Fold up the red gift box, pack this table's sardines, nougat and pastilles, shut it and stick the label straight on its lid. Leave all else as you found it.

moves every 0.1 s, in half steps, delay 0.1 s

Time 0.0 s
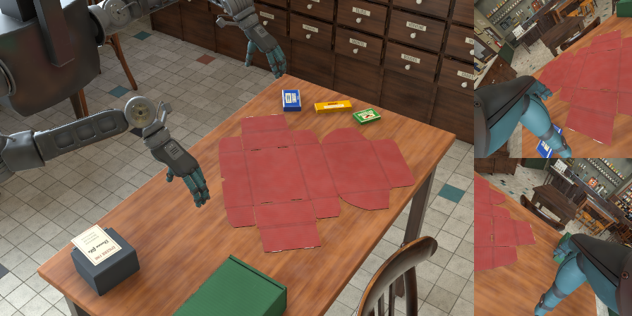C540 R456737502500600500579500438096t515488623i521606624m504606625r487607622e348700495 L508733631500600499421500562096t515512623i521394624m504394625r487393622e445700724

hold
R500496500 L500496500
R500488500e500488500 L500488500e500488500
R500476500e500476500 L500476500e500474500
R500464500e500464500 L500464500e500462500
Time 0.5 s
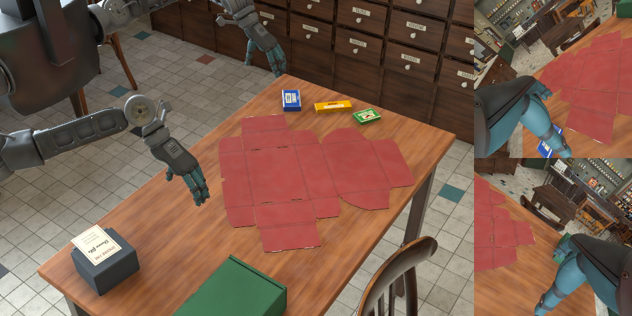C540 R456734502500600500579500438096t515488623i521606624m504606625r487607622e348698495 L508730631500600499421500562096t515512623i521394624m504394625r487393622e445698724

R500456500e500458500 L500456500e502462499
R500448500e500454500 L500448500e503462498
R500450500e501454502 L500450500e503462498
R502458499e500458500 L500458500e502460499
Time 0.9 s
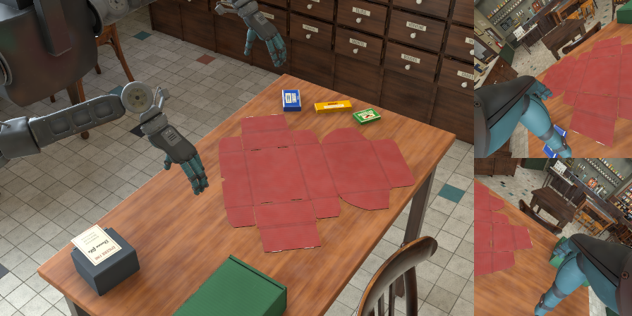C540 R456724502500600500579500438096t515488623i521606624m504606625r487607622e348688495 L508720631500600499421500562096t515512623i521394624m504394625r487393622e446690724

R500462500e500460500 L500462500e500460500
R500464500e500462500 L500462500e500460500
R500460500e500460500 L500460500e500460500
R500460500e500460500 L500462500e500460500
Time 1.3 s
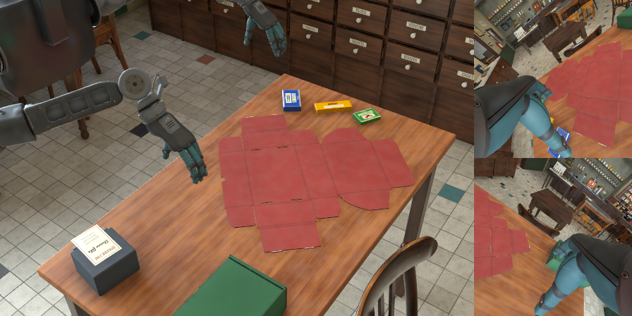C540 R456716502500600500579500438096t515488623i521606624m504606625r487607622e348680495 L508712631500600499421500562096t515512623i521394624m504394625r487393622e446681724

R500462500e500462500 L500462500e500460500
R500462500e500462500 L500460500e500460500
R500458500e500460500 L500458500e502460499
R500456500e500458500 L502458499e500460500
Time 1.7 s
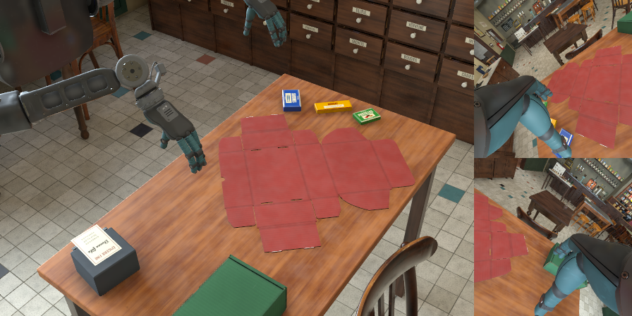C540 R456707502500600500579500438096t515488623i521606624m504606625r487607622e348672495 L508703631500600499421500562096t515512623i521394624m504394625r487393622e446673724

R500460500e500458500 L500462500e500458500
R500460500e500460500 L500460500e500460500
R500462500e500460500 L500462500e500460500
R500460500e500460500 L500458500e500458500
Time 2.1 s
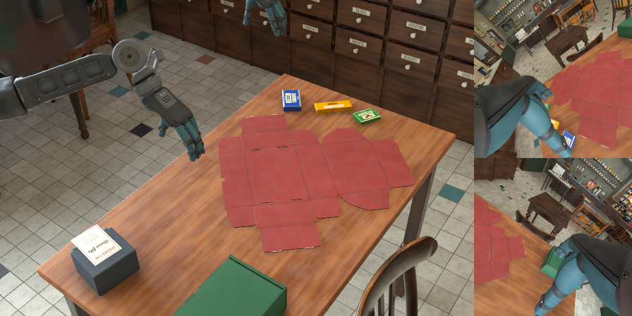C540 R456699502500600500579500438096t515488623i521606624m504606625r487607622e348663495 L508694631500600499421500562096t515512623i521394624m504394625r487393622e446664724

R500462500e500460500 L500462500e500458500
R500468500e500462500 L500468500e498456501
R500478500e499472498 L500480500e497462502
L500490500e498480501
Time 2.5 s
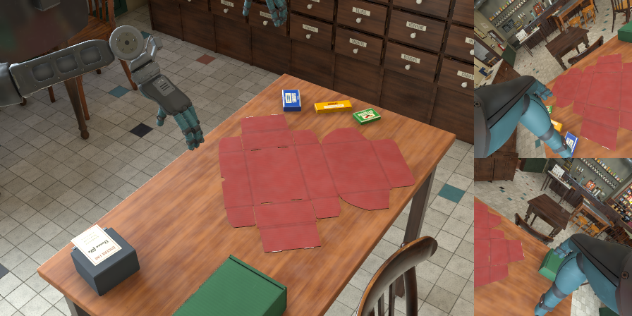C540 R456692502500600500579500438096t515488623i521606624m504606625r487607622e348655495 L508688631500600499421500562096t515512623i521394624m504394625r487393622e445655724

hold
hold
hold
hold
hold
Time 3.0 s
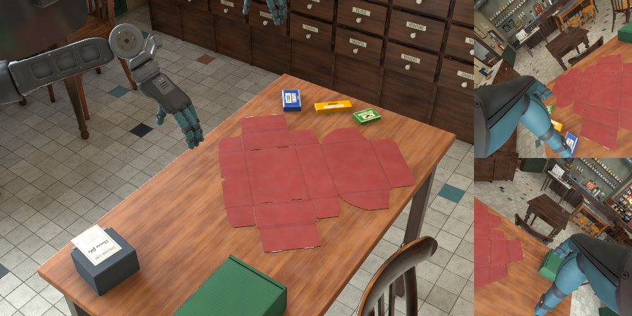C540 R456692502500600500579500438096t515488623i521606624m504606625r487607622e348655495 L508688631500600499421500562096t515512623i521394624m504394625r487393622e445655724

B506500506
B517500517
B529500530
B541499541
B550497550
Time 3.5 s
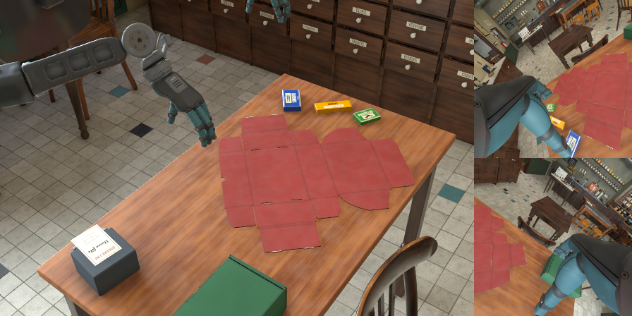C540 R469692504500600500582500443096t515488623i521606624m504606625r487607622e366655489 L514688636500600499418501557096t515512623i521394624m504394625r487393622e446655726

B558495557
B563492562
B566489565
B566486566
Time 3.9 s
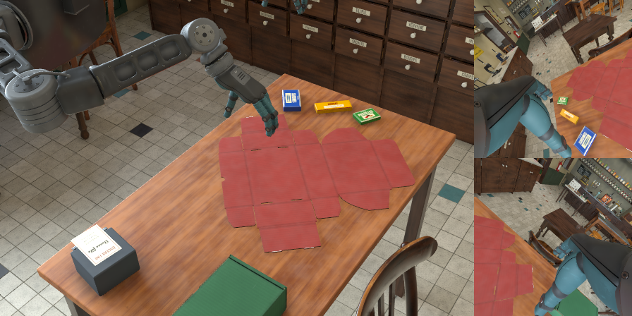C540 R506692510500600500591500458096t515488623i521606624m504606625r487607622e409655478 L528687648500600499409501542096t515512623i521394624m504394625r487393622e445655724

B562483564
B556482559
B549482552
B540484543
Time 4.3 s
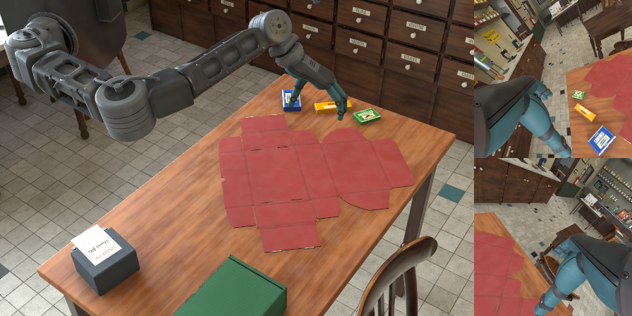C540 R542692520500600500597500475096t515488623i521606624m504606625r487607622e450655470 L538688659500600499403501525096t515512623i521394624m504394625r487393622e442655719

B529487533
B518491521
hold
hold
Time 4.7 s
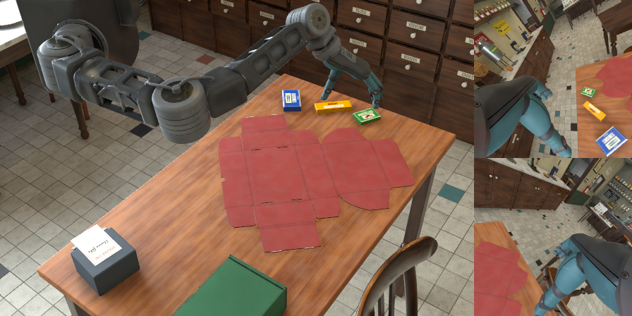C540 R557692526500600500599500483096t515488623i521606624m504606625r487607622e466655469 L541688664500600499401501517096t515512623i521394624m504394625r487393622e441655717

hold
hold
hold
hold
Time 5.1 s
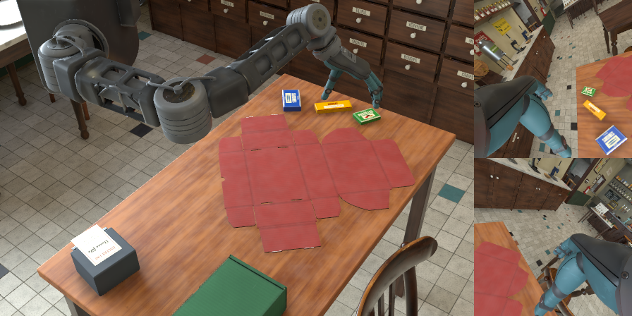C540 R556692526500600500599500483096t515488623i521606624m504606625r487607622e465655469 L541688664500600499401500517096t515512623i521394624m504394625r487393622e441655717

hold
L500502500
L502514494500502500500
L505544476502506500500
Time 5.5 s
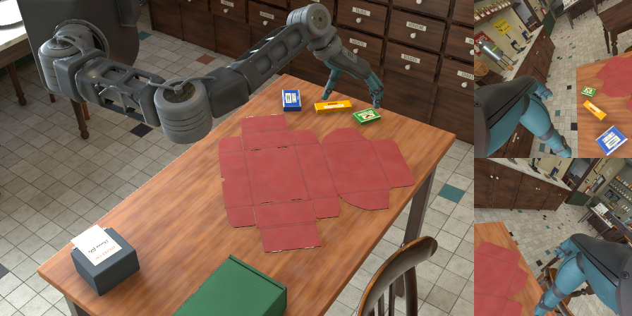C540 R556692526500600500599500483096t515488623i521606624m504606625r487607622e465655469 L541688664500600499402501517096t515512623i521394624m504394625r487393622e441655717

L505588450502514500500
L502626418502522498500
L490644390502530496500e533580478
L473648367500534494500e534584470
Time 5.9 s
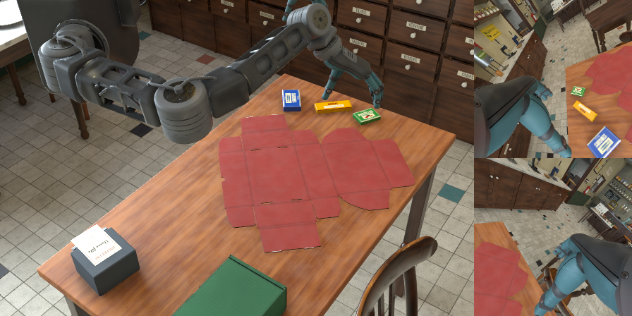C540 R556692526500600500599500483096t515488623i521606624m504606625r487607622e465655469 L541712649501600501405501532096t515512623i521394624m504394625r487393622e447669713

L458634356498536492500e528584466
L449610363494534492500e522578465
L450578387492528492500e512560471
L464546424494520494500
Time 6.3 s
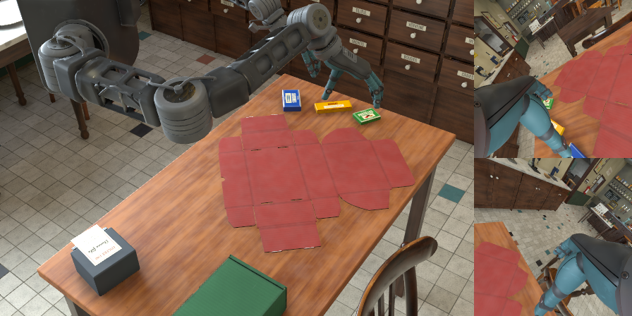C540 R556692526500600500599500483096t515488623i521606624m504606625r487607622e465655469 L532736621506600497415507553096t515512623i521394624m504394625r487393622e452685707

L482520465
hold
hold
hold
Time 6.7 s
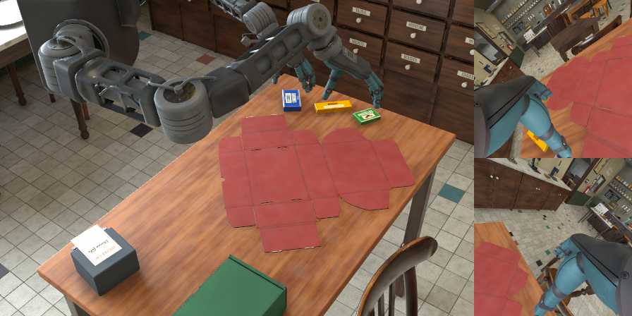C540 R556692526500600500599500483096t515488623i521606624m504606625r487607622e465655469 L529739616507600495418509556096t515512623i521394624m504394625r487393622e452688705

hold
R500500502
R498504506506500502500
R495510514514502503500
R489514523522504505500
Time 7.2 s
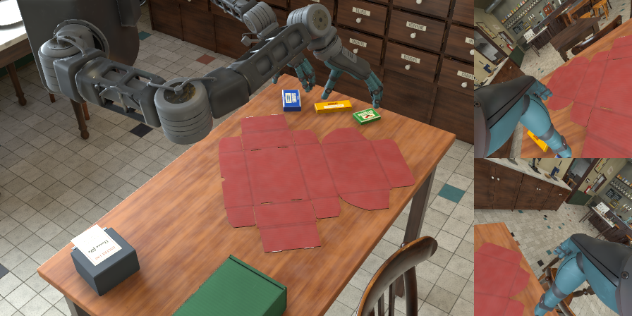C540 R556693528499600505598502483096t515488623i521606624m504606625r487607622e465656468 L529739616507600495418509556096t515512623i521394624m504394625r487393622e452687705

R484516535530504506500e493510490
R482518545538506508500e491512490
R477516551547510512500e489522489
R473512560557512515500e487526487
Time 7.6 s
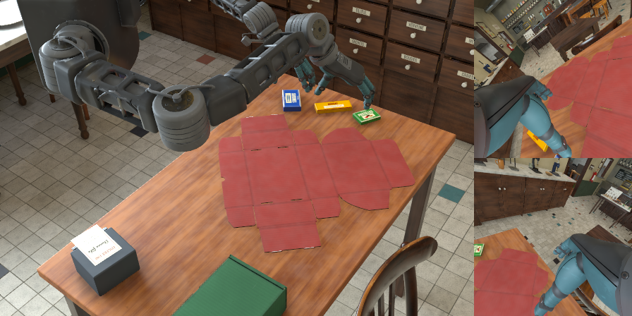C540 R552695538494595531597513480096t515488623i521606624m504606625r487607622e463659466 L530738616507600495418509556096t515512623i521394624m504394625r487393622e452686705

R469510562565516521500e483534483
R467494562571520524500e481532481
R467484562576524530500e479534481
R467474558582526536500e477536481
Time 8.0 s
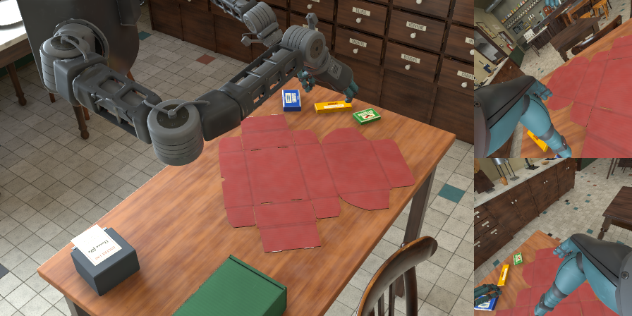C540 R545694553488566574590540480096t515488623i521606624m504606625r487607622e459666463 L530739616507600495418509556096t515512623i521394624m504394625r487393622e452687705

R471462550586530541500e473536479
R478450535591534549500e469536478
R485440519593538557500e467538478
R496438498596540563500e463538478
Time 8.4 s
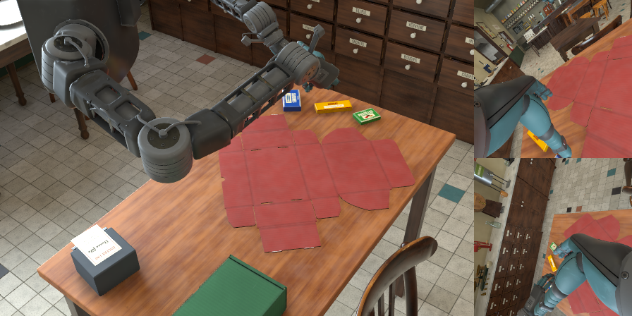C540 R540682562498503600566575499096t515488623i521606624m504606625r487607622e453674458 L530739616507600495418509556096t515512623i521394624m504394625r487393622e452687705

R505440478598540569500e461538478
R516448457598540575500e459534478
R523462437598540579500e457534480
R530476420600540581500e453534481
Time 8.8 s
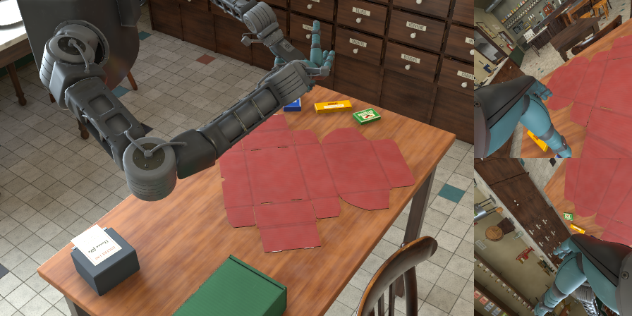C540 R545668552541448575527585545096t515488623i521606624m504606625r487607622e445681454 L529739616507600495418509556096t515512623i521394624m504394625r487393622e452687705

R531498408601538585500
R529522400599538587500
R522544397597538585500
R512564397595538585500
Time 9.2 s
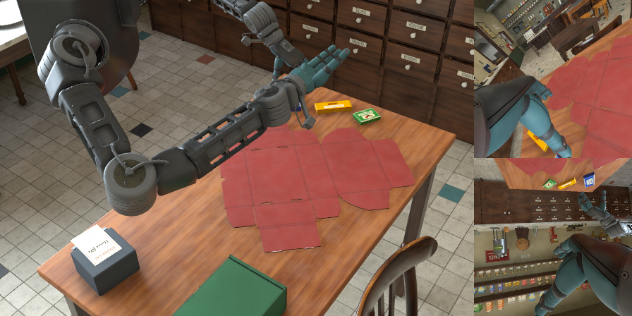C540 R552672530588456516505543590096t515488623i521606624m504606625r487607622e434686450 L529739616507600495418509556096t515512623i521394624m504394625r487393622e452687705

R501582404593538583500
R489594414589540581500
R476604425584540578500
R462606436580540574500e455512488
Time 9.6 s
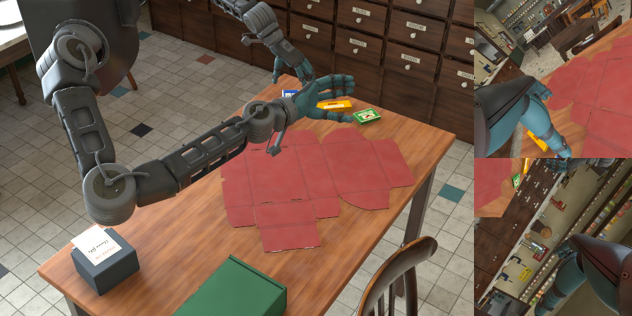C540 R551694509596516477525486596096t515488623i521606624m504606625r487607622e425688446 L529739616507600495418509556096t515512623i521394624m504394625r487393622e452687705

R451606449574538572500e457510490
R440600463568538568500e461502490
R434592471562538565500e465498490
R431584480553536559500
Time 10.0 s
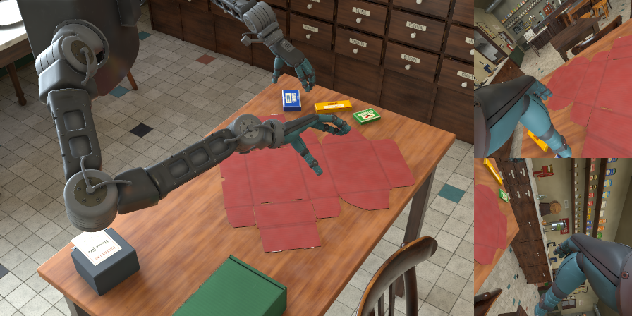C540 R537717500566571476563465570096t515488623i521606624m504606625r487607622e416689444 L530739616507600495418509556096t515512623i521394624m504394625r487393622e452687705

R429574488547534556500
R432562494539532550500
R436552497532528544500
R442544501528524539500
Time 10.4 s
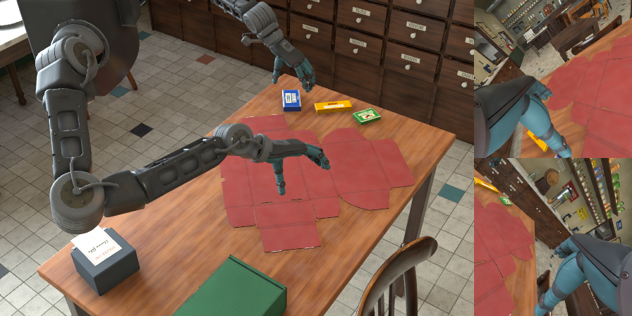C540 R521732499531595490587476542096t515488623i521606624m504606625r487607622e411688442 L529739616507600495418509556096t515512623i521394624m504394625r487393622e452687705

R448534501522520533500
R458524502517516527500e486500499
R470516502513512519500
R480512503507508512500
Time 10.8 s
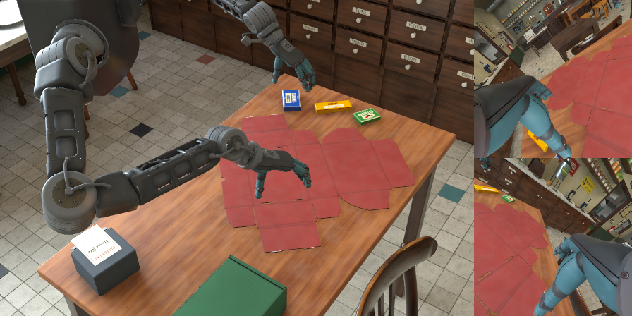C540 R511738500511599501595489528096t515488623i521606624m504606625r487607622e408687442 L529739616507600495418509556096t515512623i521394624m504394625r487393622e452687705

R490506501502504506500
hold
hold
hold
hold
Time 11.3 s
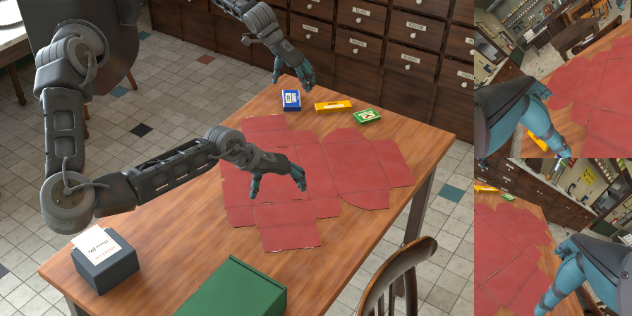C540 R510739500508600502596491526096t515488623i521606624m504606625r487607622e408687442 L529739616507600495418509556096t515512623i521394624m504394625r487393622e452687705

E492503
E468513
E436525
E408536
E396540
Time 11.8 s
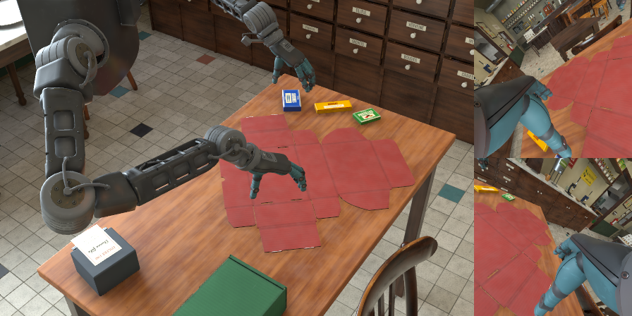C540 R510739500508600502596491526096t515488623i521606624m504606625r487607622e408687442 L529739616507600495418509556096t515512623i521394624m504394625r487393622e452687705

E406537
E435526
hold
hold
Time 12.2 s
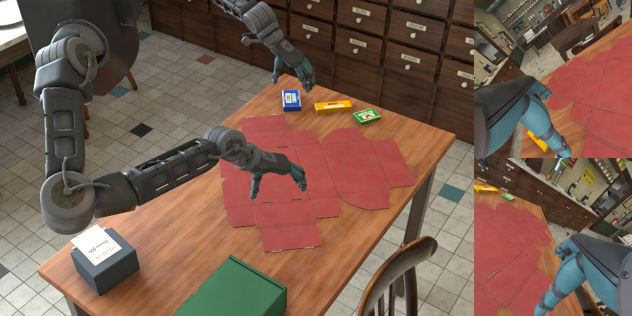C540 R510739500508600502596491526096t515488623i521606624m504606625r487607622e408687442 L529739616507600495418509556096t515512623i521394624m504394625r487393622e452687705

hold
hold
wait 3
Li499500500m500504500
Li498500500m500524497r500516501
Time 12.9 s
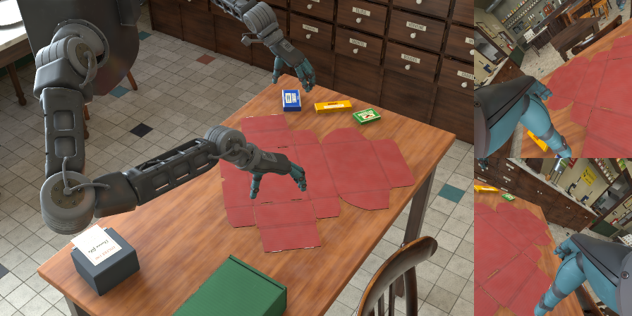C540 R510739500508600502596491526096t515488623i521606624m504606625r487607622e408687442 L529739616507600495418509556096t515512623i521394624m504394625r487393622e452687705

Li496500500m501551480r500543492
Li495500500m502555456r502562465
Lm502535456r503548448
Lm501512473
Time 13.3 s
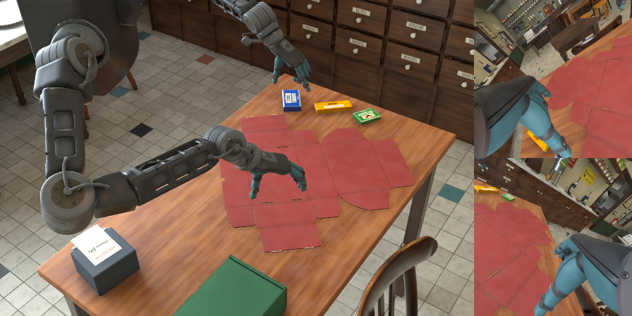C540 R510739500508600502596491526096t515488623i521606624m504606625r487607622e408687442 L529739616507600495418509556072t515512623i516395624m506454586r489456590e452687705

Lm501503492r501504479
Lm500501495r500501493
Lr500500495
Ri499500500m500496500
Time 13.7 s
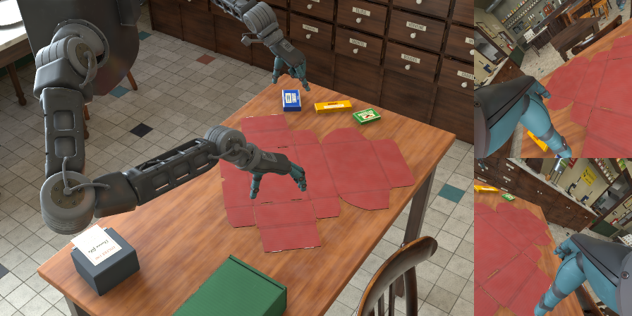C540 R510739500508600502596491526096t515488623i521606624m504606625r487607622e408687442 L529739616507600495418509556071t515512623i515396624m506456575r490460568e452687705

Ri498500500m500476497r500484501
Ri496500500m501449480r500456492
Ri495500500m502445456r502438465
Rm502465456r503452448
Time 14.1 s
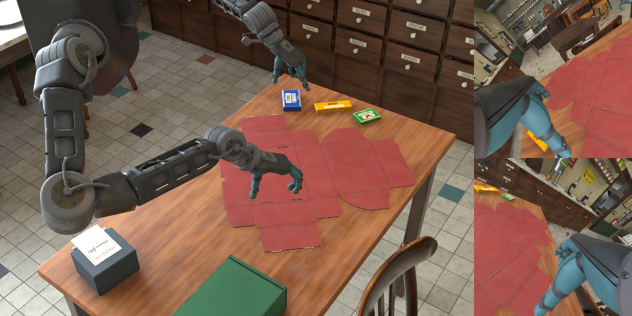C540 R510739500508600502596491526078t515488623i517606624m505556605r488562612e408687442 L529739616507600495418509556071t515512623i515396624m506456574r490460566e452687705

Rm501487473r503478457
Rr501496479
Rm500499495r500499493
R498500501500498500500t500503501i500497501r500501496 L499500498500502500500t500497501i500503501
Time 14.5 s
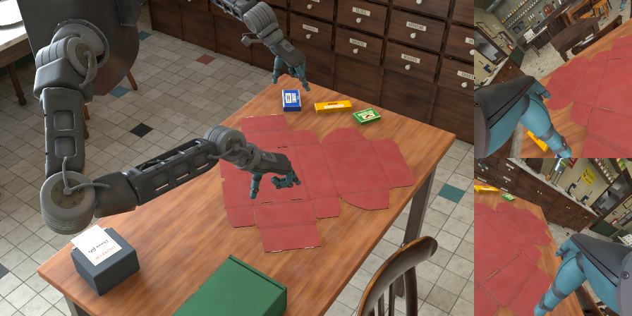C540 R510739500508600502596491526071t515488623i515604624m506543577r490539569e408687442 L529739616507600495418509556071t515512623i515396624m506456574r490460566e452687705

R493508505502488499500t500512501i500488501r500501497 L496508476501506502500t500488501i500512501
R485518510502474499500t500511501i500488501 L491520448501512502500t500489501i500512501
R481522511502466499500t500512500i500489497 L486528430501516502500t500488500i500511497
R481522511502464499500t500509496i500490489 L485528428503516501500t500491496i500510489
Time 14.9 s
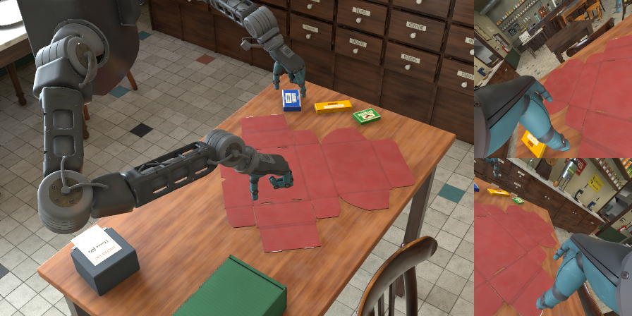C540 R507742502509600504591490541052t515500624i515590625m506544574r490540566e406685441 L528742607506600495422507562052t515500624i515410625m506456574r490460566e455693700

R480524514502464499500t500511489i501488482 L486526430504516502500t500489489i501512482
R480524514502464499500t501512483i501490485 L486528430502516503500t501488483i501510485
R479524512501464497500t501510486i500498493 L486528430502516503500t501490486i500502493
R479524512501464497500t500505492i500499498 L486528430501516502500t500495492i500501498
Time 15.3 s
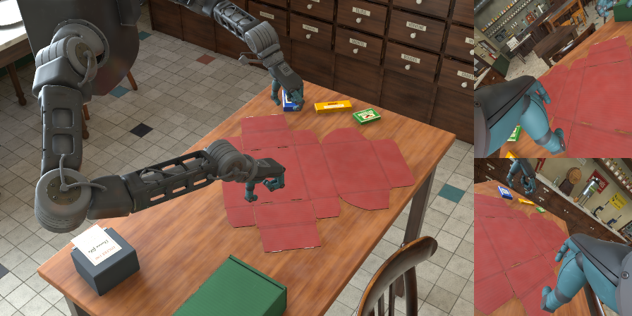C540 R503747505508599507577489563031t517515609i516577608m506544574r490540566e406684440 L525748593503600497430504571030t517485609i516423608m506456574r490460566e461702690

R480524514502464499500t499502499i500498499 L486526430501518502500t499498499i500502499
R481524515502464499500t500501499i500499499 L486528430503518501500t500499499i500501499
R480524514502464499500 L486528430504516502500
R479526512502464499500 L486528430502516503500
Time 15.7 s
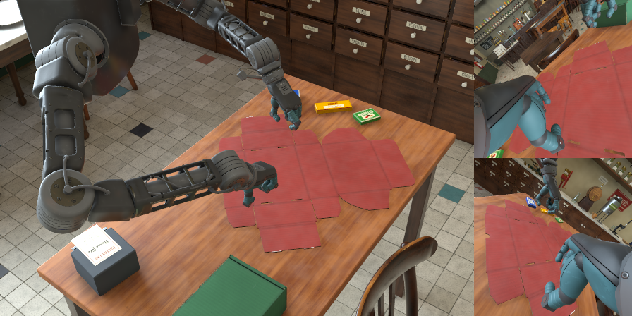C540 R499752508507599510558488581028t516517607i516576607m506544574r490540566e407686441 L521754578502600499439502579028t516483607i516424607m506456574r490460566e466708679

R480534514502464499500 L487530431501516502500
R483542514501464497500 L487536436501516502500
R485552510501472497500 L489546449501512502500
R489560505500482500500 L492560464501508502500
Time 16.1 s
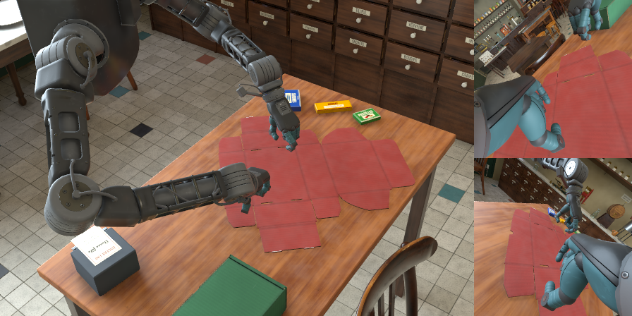C540 R495760510505599513537486592028t517518606i516577607m506544574r490540566e409691444 L519762564500600500448500586027t517482606i516423607m506456574r490460566e469712667

R493566505500492500500 L495572482
R498564501 L497574492500502500500
R500544500 L500552500
R500518500 L500522500
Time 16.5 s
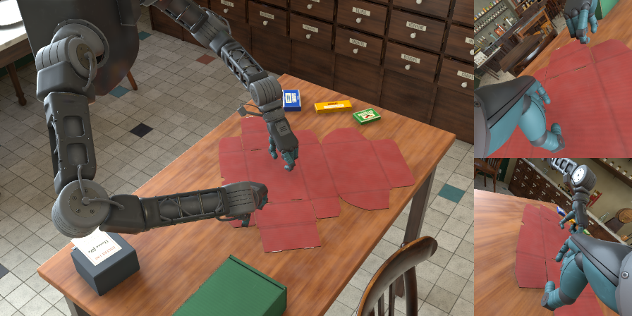C540 R494772511505599513533486593028t517518606i516577607m506544574r490540566e411698447 L518776562499600500450500587027t517482606i516423607m506456574r490460566e467716663

R502502499
hold
hold
R499508498 L498508501
R498520497 L500520500e502500499
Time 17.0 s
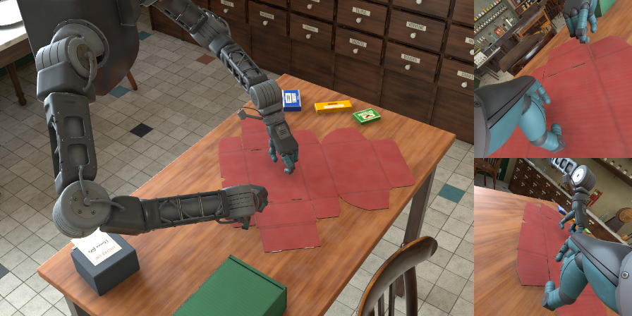C540 R494773511505599513533486593028t517518606i516577607m506544574r490540566e410698448 L518776562500600500450500587027t517482606i516423607m506456574r490460566e467716663

R495526496 L500526500
R492526496 L500524500
R494526495 L497526499
R494528495 L496532501i500500501
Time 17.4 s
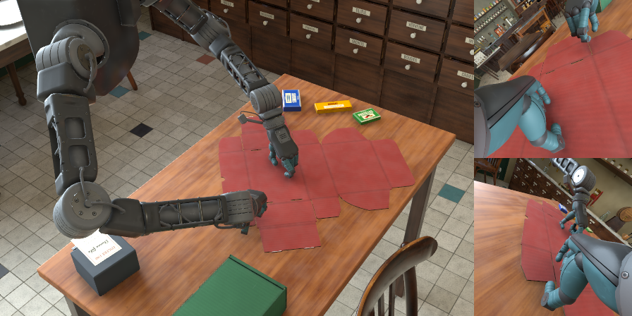C540 R493778510505599513533486593028t517518606i516577607m506544574r490540566e410700449 L518780562500600500450500586027t517483606i516424607m506456574r490460566e467716662

R495518496 L496534501500500500500
R495512496498500501500 Lt499500500
Rt499498501
Rt499498501
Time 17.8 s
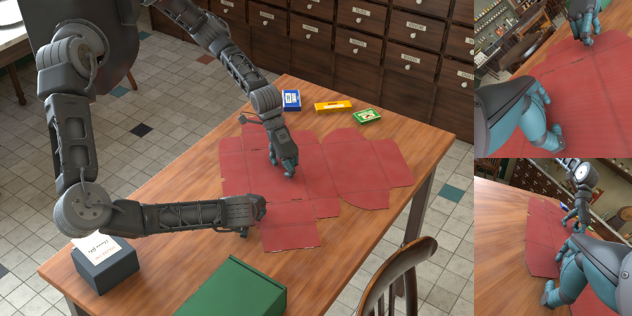C540 R493780510505599512534487593026t517519606i516577607m506544574r490540566e410700449 L519780562500600500450500586027t517483606i516424607m506456574r490460566e467717662

Li500499502
R497506495
R501502494t498497501 L496532501i499499502
R501500502
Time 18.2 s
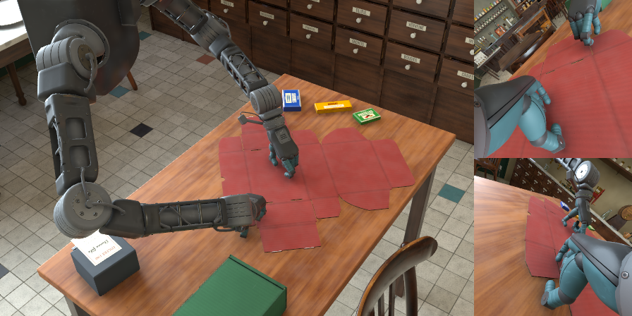C540 R493780510504599512534487593026t517519606i516577607m506544574r490540566e410700449 L519780562500600500450500586027t517483606i516424607m506456574r490460566e467717662

R501500512
R498502518
R496502522e506502501 Lt498500501i499498503
R494496516506500498500 Li499497503
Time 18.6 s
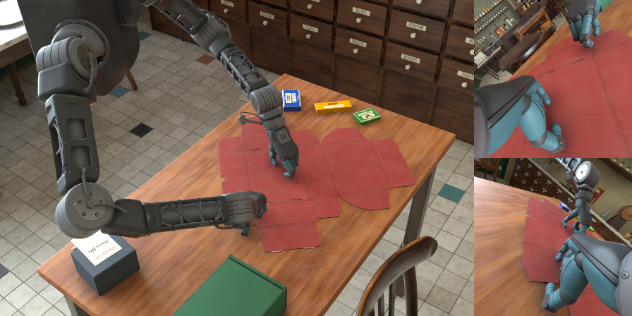C540 R493780513505599512534487593030t514515607i516577607m506544574r490540566e411701449 L519780562500600500450500586027t516483606i516425607m506456574r490460566e467717662

R495488506512500496500t501501500
R495476506521500495500t502502499 L493532505
R495468506528500491500t503503499 Li499495503
R495460513528500491500t504503498 Li499494503
